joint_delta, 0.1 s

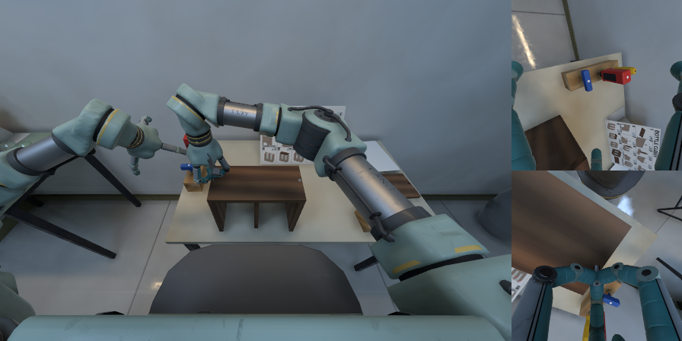R joints 86 -8 -81 79 -138 122 135, 447 142 265, 0 0 -100, 0 100 0, 2, tips 0 -8 131, 8 4 131, -8 5 131. L joints 71 60 -62 127 -163 112 45, 528 320 310, 60 10 -79, 72 35 59, 142, tips 0 101 134, 88 -51 134, -87 -51 134. Torso joints 399. Base. Head 0 49. Camera 104 3 691, 66 0 -76, 0 -100 0

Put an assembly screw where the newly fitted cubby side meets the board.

R496500498499499498500514t500518484i476486472m524486472 Lt500500499i500500499m499500500 B500500500
